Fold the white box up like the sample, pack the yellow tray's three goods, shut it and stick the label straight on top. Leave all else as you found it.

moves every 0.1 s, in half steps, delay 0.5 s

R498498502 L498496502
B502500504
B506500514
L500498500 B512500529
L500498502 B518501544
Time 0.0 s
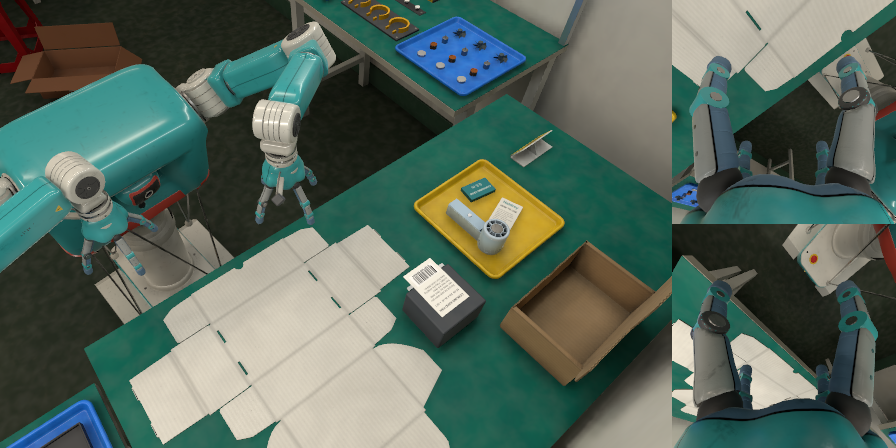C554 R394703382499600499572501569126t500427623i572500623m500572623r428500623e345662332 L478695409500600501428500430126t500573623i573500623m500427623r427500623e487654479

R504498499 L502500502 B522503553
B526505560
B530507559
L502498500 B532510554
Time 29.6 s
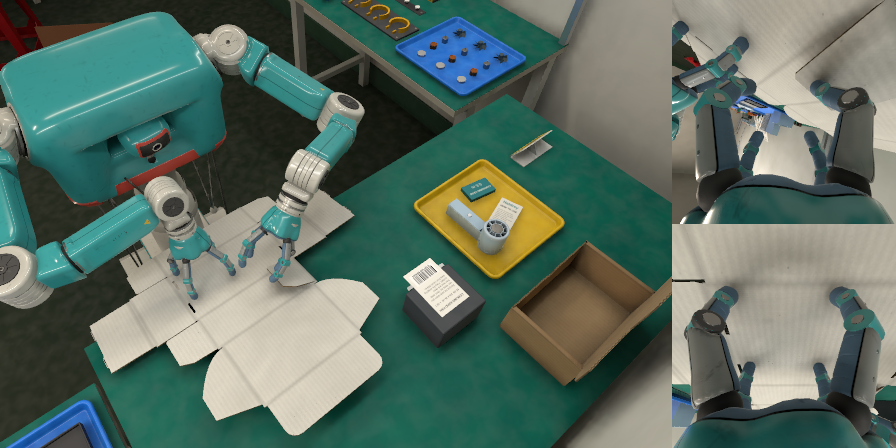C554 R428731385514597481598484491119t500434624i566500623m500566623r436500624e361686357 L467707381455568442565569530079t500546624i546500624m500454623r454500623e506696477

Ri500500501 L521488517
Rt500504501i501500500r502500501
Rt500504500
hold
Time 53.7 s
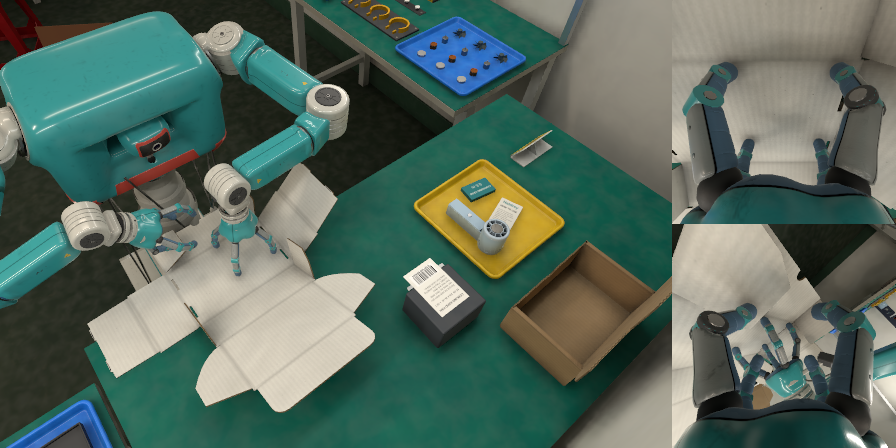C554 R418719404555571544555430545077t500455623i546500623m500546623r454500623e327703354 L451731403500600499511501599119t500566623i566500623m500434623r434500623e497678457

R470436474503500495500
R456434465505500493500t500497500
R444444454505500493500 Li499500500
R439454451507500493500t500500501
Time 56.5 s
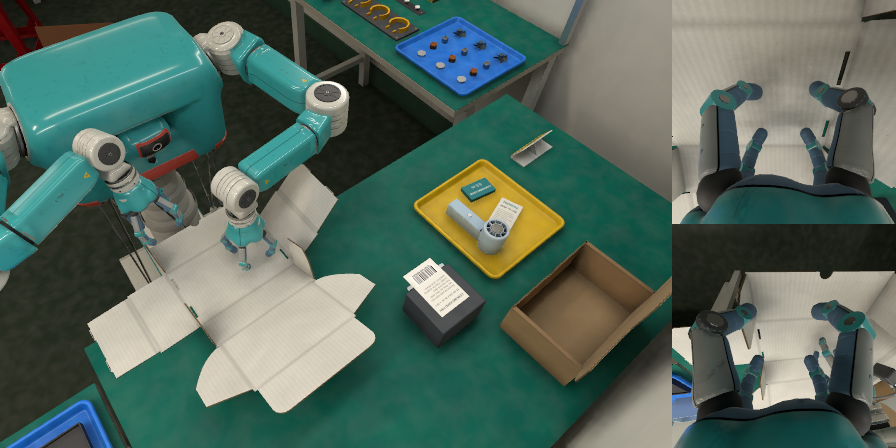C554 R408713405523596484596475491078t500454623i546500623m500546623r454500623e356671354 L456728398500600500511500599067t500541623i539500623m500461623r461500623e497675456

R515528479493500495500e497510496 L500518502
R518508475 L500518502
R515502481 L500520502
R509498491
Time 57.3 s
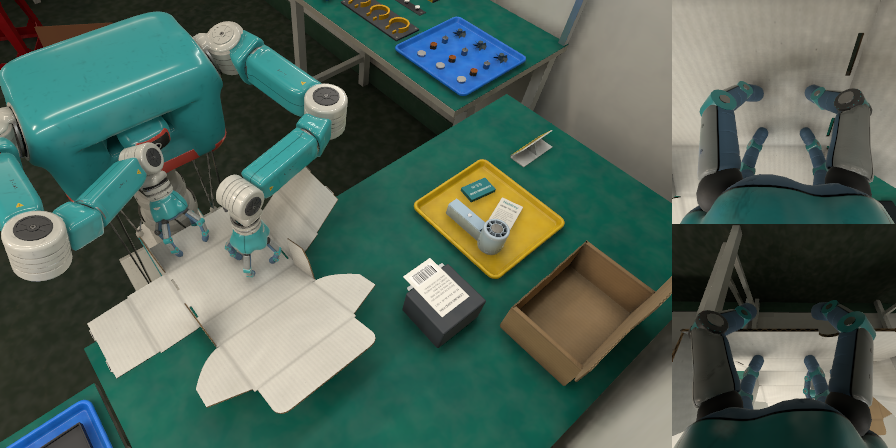C554 R415735408532586460593464497079t500454623i546500623m500546623r454500623e374671364 L458731395500600499511501599062t500538623i537500623m500463623r463500623e497677456

R502462498t500497500i505500500m500505500r495500500
R503444491505500503500t500496500
R505436483509500509500t500496500i505500500m500505500r496500500
R512440474516500514500t500493500i506500500m500506500r494500500
R519446467523498519500t500496500i504500500m500504500r496500500 Li502500502
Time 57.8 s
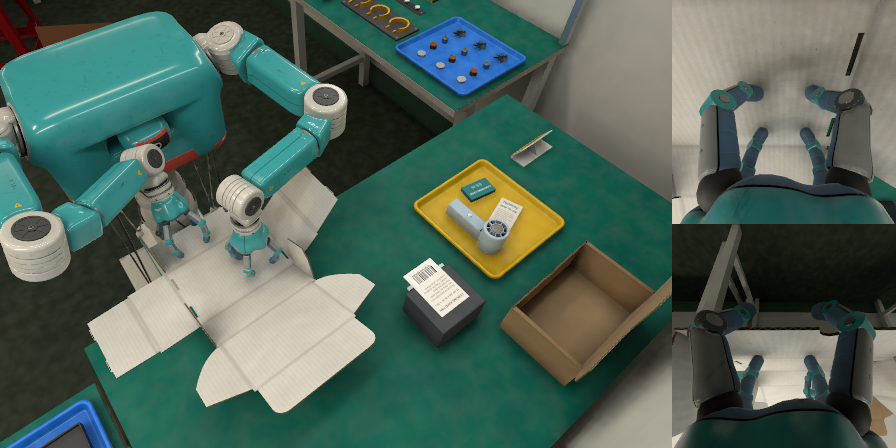C554 R415735408532586459593464497080t500453623i546500623m500546623r454500623e374671364 L458731395500600499511501599062t500538623i537500623m500463623r463500623e497677456

R522456462526498522500t500491499i508500500m500508500r492500500 Lm500499501
R526468459528500522500t500497500i503500500m500503500r497500500
R527476455528500522500t500490499i510500500m500510500r490500500 Lr499500501
R527484455528498522500t500498500i503500500m500502500r498500500
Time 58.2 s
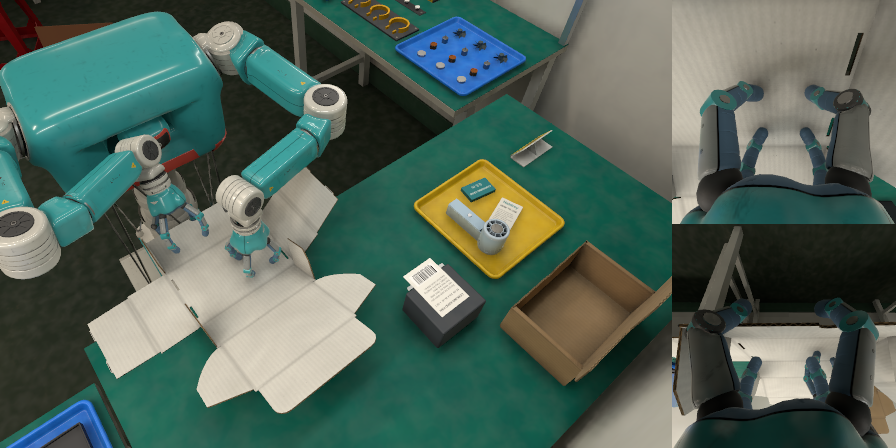C554 R416724406529589464594467495091t500447623i551500623m500551623r449500623e369664360 L458731395500600500510500599062t500538623i537500623m500463623r463500623e496677456

R526496459526498520500t500493499i508500500m500508500r493500500e495508497 Li503500501
R523510466523498517500t500495500i506500500m500505500r495500500 Lt500499500
R513528482514498510500i505500500 Lr498500501
R501546496t500500501
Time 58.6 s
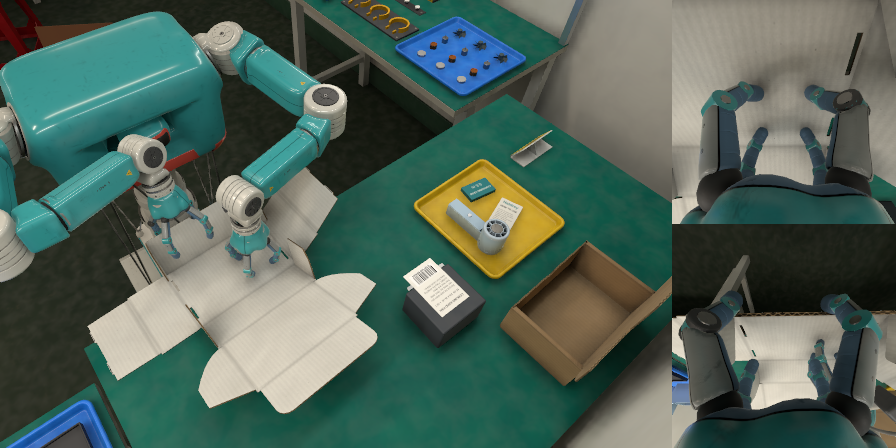C554 R420716398515597482598483490106t500438623i558500623m500557623r443500623e362662357 L458731395500600499510501599062t500538623i537500623m500462623r462500623e496677456

R497550505t500504501i499500500 Li504500501
R495546507500500500500t500506502i497500500 Lm500498500
R495540507t500506502i498500501m500498500r502500500
R496542501t500510504i491500503m500492502r508500502
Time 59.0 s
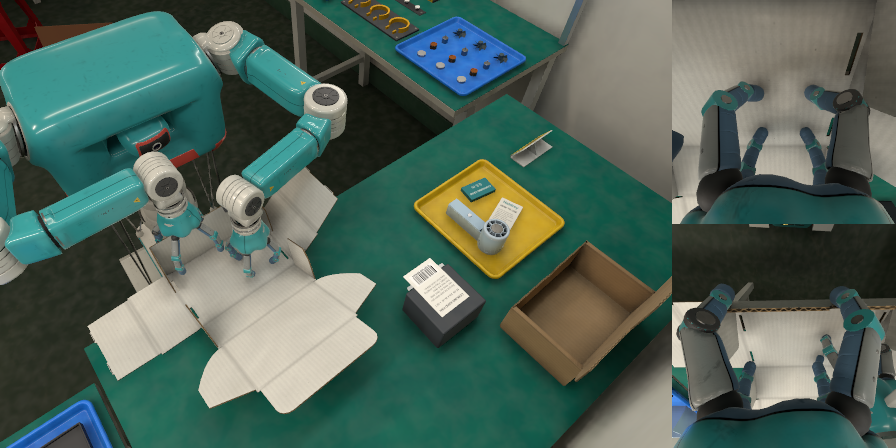C554 R425717391501600499599499489125t500427621i569500623m500565623r435500623e362665356 L458731395500600499510501599062t500538623i537500623m500463623r462500623e496677456

R497540496t500510503i488500504m500490502r510500502 Lr498500500
R500530498t500506501i488500503 Lt500499499
R502520500t500504500i494500501m500495501r505500501 Li505500501
R500518500t500496498i507500497m500509498r492500498 Lm500499500
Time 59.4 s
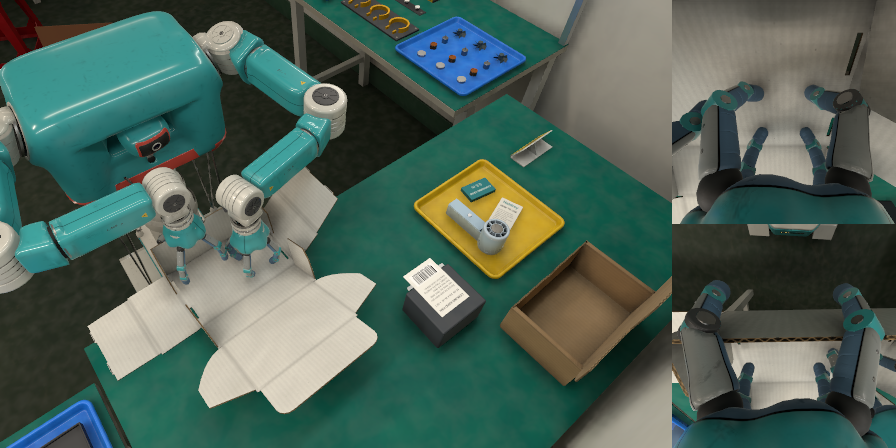C554 R424725393500600500599500489125t500428621i569500622m500566623r434500623e362670356 L458731395500600499510501599062t500538623i537500623m500462623r462500623e496677456

Rt500495499i511500497r491500498 Li505500502r498500501
R502516498i511500497m500511498r490500498
Ri507500498m500504499r490500498 Lt500500501
Ri504500498r491500498
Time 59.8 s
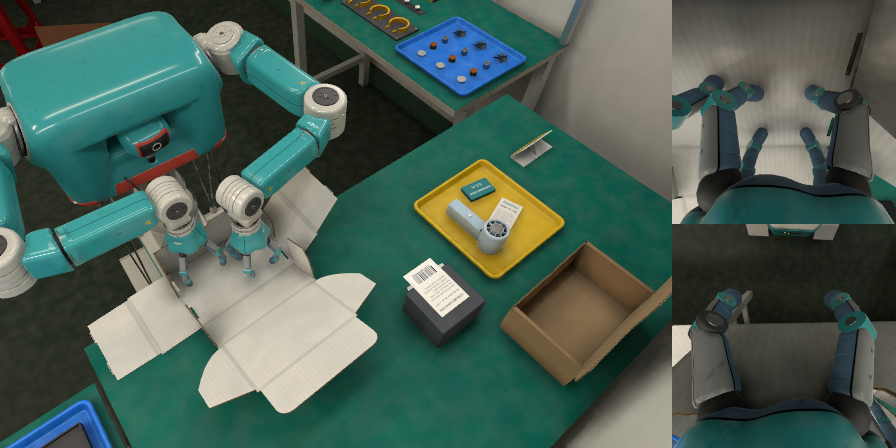C554 R423731393501600499599499489105t500438624i558500626m500557625r441500625e362672356 L458731395500600499510501599063t500538623i537500623m500462623r462500623e496677456

Rm500499500r496500499 Li506500502m500499500
Ri500500499r502500501 Lt500502501i508500502m500498500r496500501
Ri499500500r504500501 L500506502t500503500i509500501r495500501
Ri498500501r504500501 L501488504t500504500i510500501m500498500r494500501
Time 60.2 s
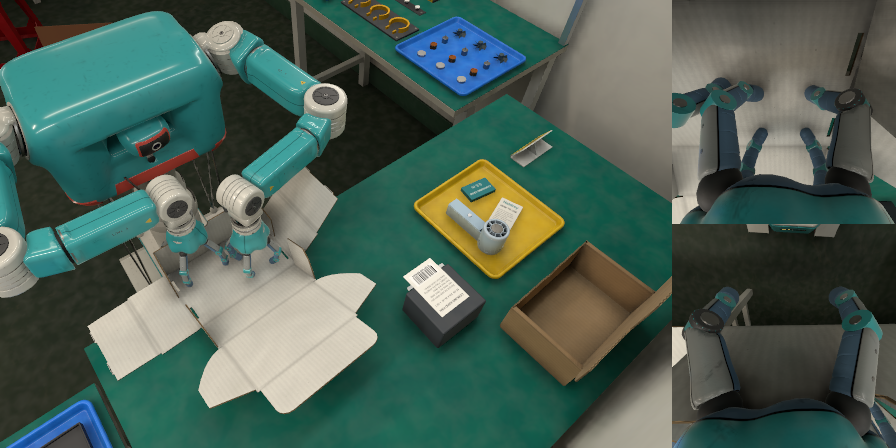C554 R423731393501600498599499489119t500434623i568500623m500567623r435500623e362673356 L458731395500600499510501599063t500538622i537500623m500462623r462500623e497677456

R498512498i498500501r504500501 L500448502t500506500i514500501m500495500r491500501
Ri498500501r504500501 L500404500t500503500i504500500m500497500r495500500
Ri498500501r505500501 L502384502498498500500t500505500i501500499m500494500r496500499
Rr505500502 L507384505498498502500t500504500
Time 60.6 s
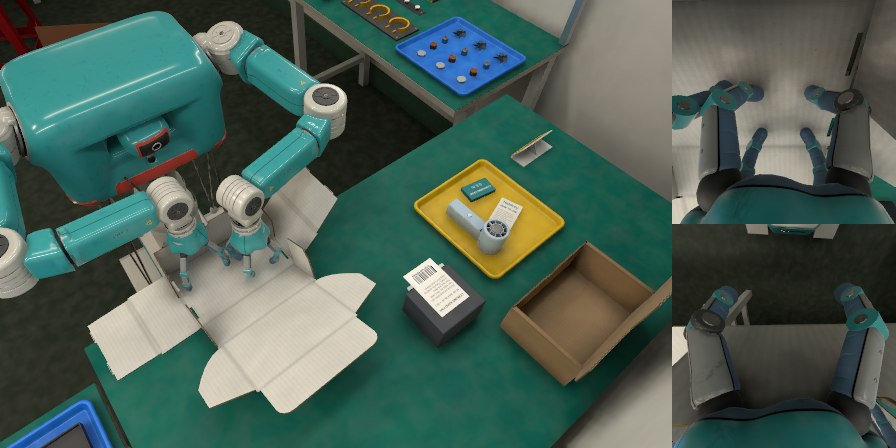C554 R423731393501600499599499489119t500434623i570500621m500566623r430500622e362673356 L458731395500600499510501599063t500538623i537500623m500461623r462500623e496677456

Ri498500501r506500502 L524398512493500507500t500507500i504500499m500492500r494500499
Rr506500502 L542416520486502514500t500503500i501500500m500497500r498500500e537466553
Rr506500502 L564440532479504522500t500509500i508500500m500491500r492500500
Rr507500502 L580456542472504527500t500502500i502500500m500498500r498500500
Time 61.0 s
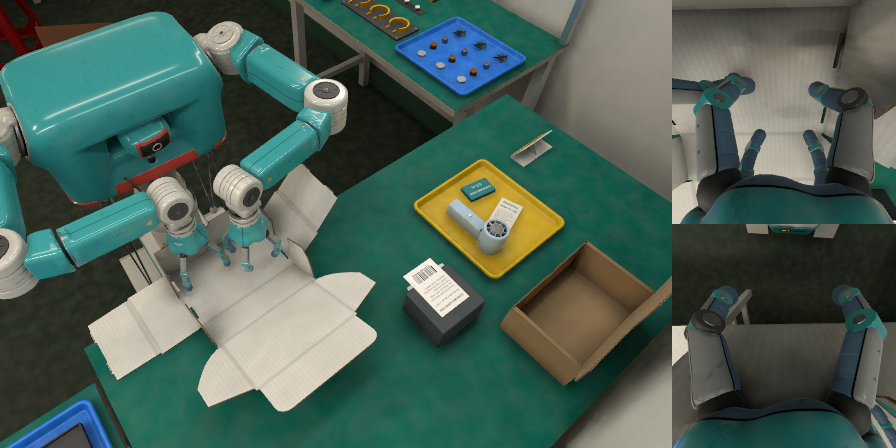C554 R423731393501600499599499489119t500434623i568500623m500566623r431500622e362673356 L458717396500600499510501599073t500543623i548500624m500457623r455500624e497668456

L593470548468504529500t500509500i510500500m500490500r491500500
Rr507500502 L597476549467506532500t500503500i502500500m500498500r498500500
Rr508500502 L599478549467506532500t500509500i509500500m500491500r491500500
Ri501500499 L599480547467506532500t500505500i501500500m500499500r499500500
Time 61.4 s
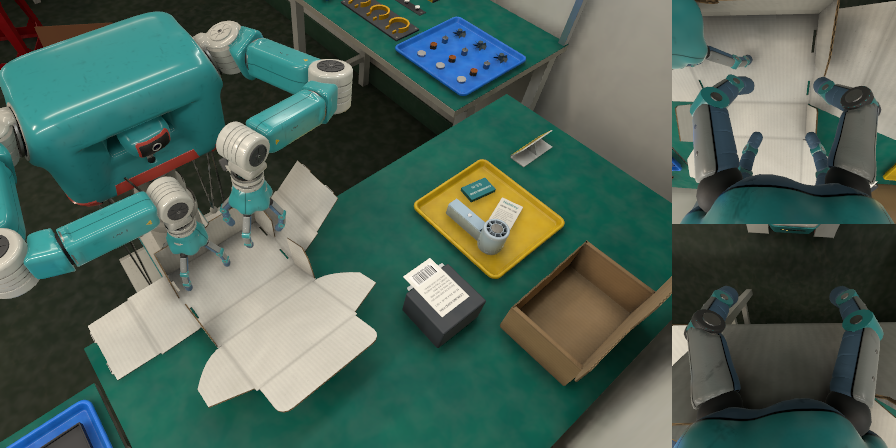C554 R423731393501600499599499489119t500434623i566500623m500566623r432500623e362673356 L464697399492599492510509599085t500549623i549500623m500451623r451500623e504661467

L600490543462506530500t500507500i508500500m500492500r491500500
Rr509500502 L601506536456506529500t500505500i502500500m500498500r497500500e505542592
L599528527448506527500t500506500i509500500m500491500r491500500
L598544519441506522500t500505500i505500500m500495500r495500500
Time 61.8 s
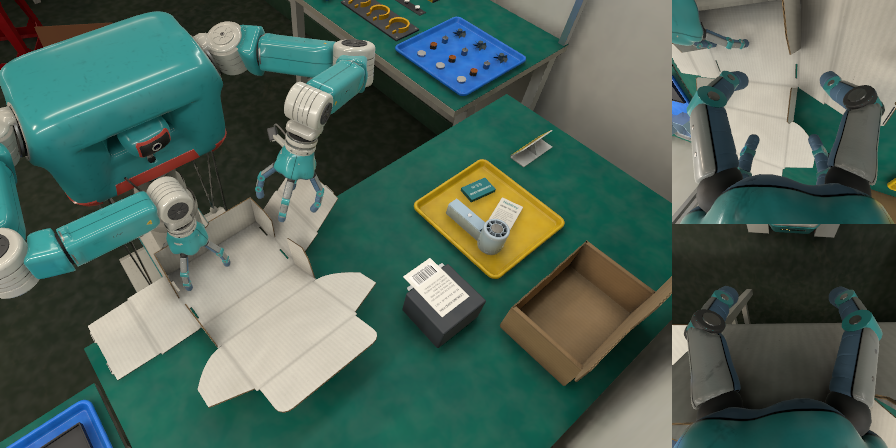C554 R423731393501600499599499489119t500434623i565500624m500566623r432500623e362673356 L483691409470590469509535593099t500557623i556500623m500444623r445500623e515668493

L584560507444508519500t500506500i509500500m500491500r491500500
Rr509500502 L564570494452510518500t500505500
L533576480464514518500
Ri500500501r509500503 L508574472474516516500i501500500m500499500r499500500
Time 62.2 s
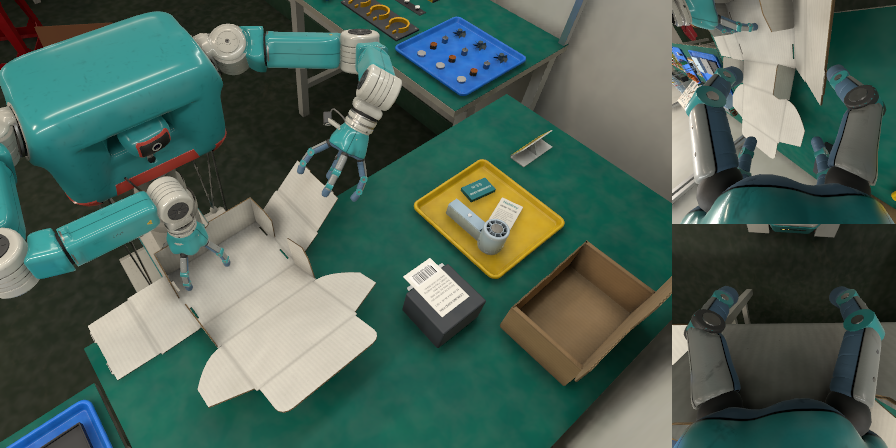C554 R423731393501600498599499489119t500434623i566500623m500566623r433500623e362673356 L504689417451569447502562578114t500565623i562500624m500438624r438500623e516678513

L494558475483514511500
L491538481491510506500
L494518491496506503500
hold
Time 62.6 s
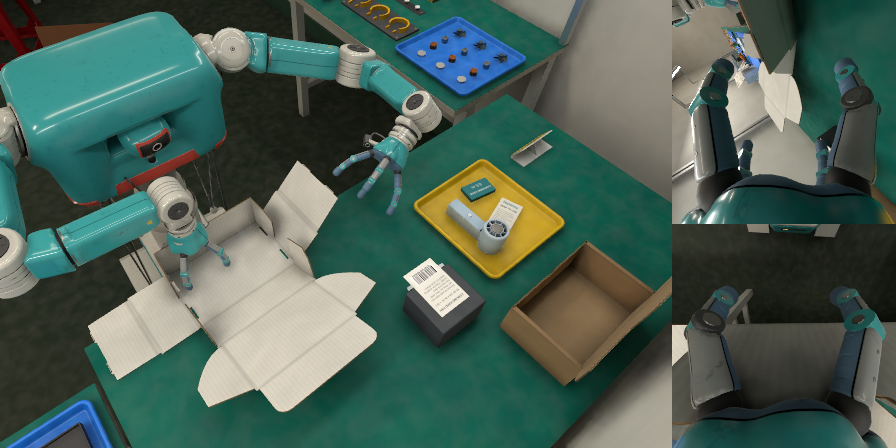C554 R423731393501600498599499489119t500434623i566500623m500566623r433500623e362673356 L520702417439536430495587549126t500573623i572500623m500428623r428500623e513697512

hold
L477504481505500505500e499502494
L453510461510502513500e495508479
Ri500500499r509500502 L441510451513506520500e490512463
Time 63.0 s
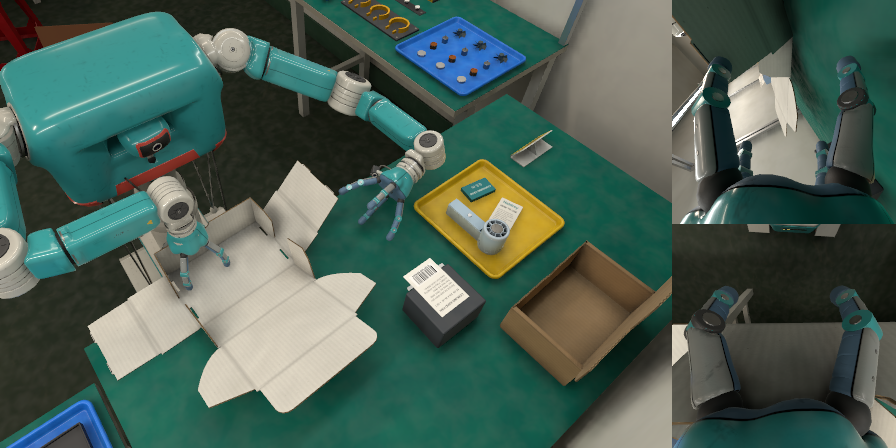C554 R424731393501600498599499489119t500434623i566500624m500566623r434500623e362673356 L520713413430523432492592539126t500573623i572500624m500428623r427500623e510704503

L439506449516508524500e489512455
L437504449516508526500
L439502449516508524500
L444502452511506517500
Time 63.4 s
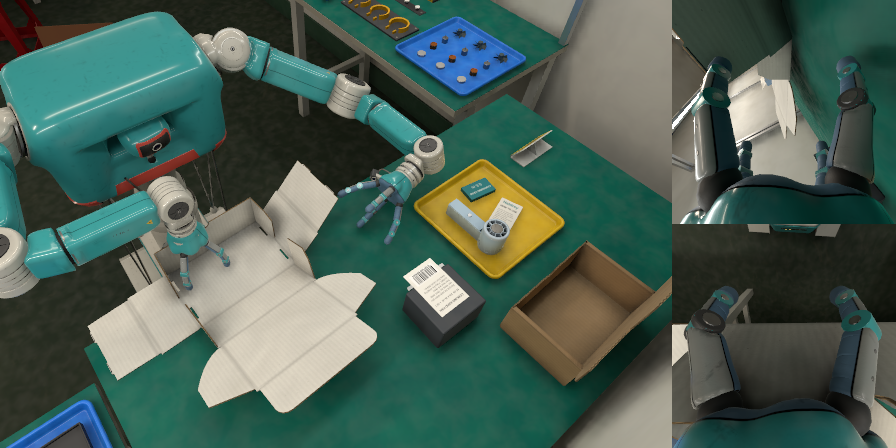C554 R423731393501600498599499489119t500434623i566500624m500566623r434500623e362673356 L516714410429522433490590541126t500573623i572500624m500428623r427500623e510705501

Rr509500501 L447500458504504512500
L452498465497504507500
L455492473489502498500
Rr508500502 L463480498471496484500e500516528
